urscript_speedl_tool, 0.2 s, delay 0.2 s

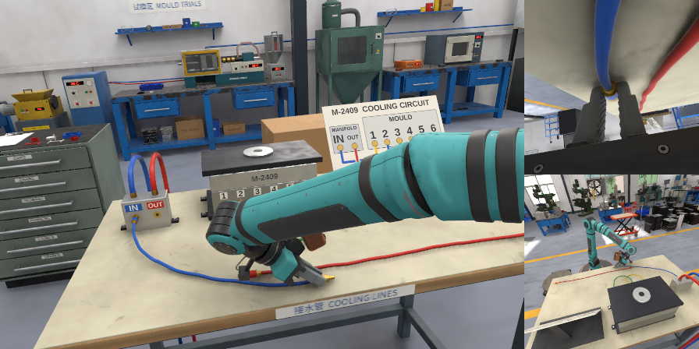R 85 477 618, 73 66 15, -19 0 98, 14. Camera 1344, -2 36 93, 100 7 0

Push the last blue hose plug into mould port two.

speedl(in_tool([-0.093, 0.119, -0.126, -0.44, 0.01, -0.41]), a=5)
rq_move(254)
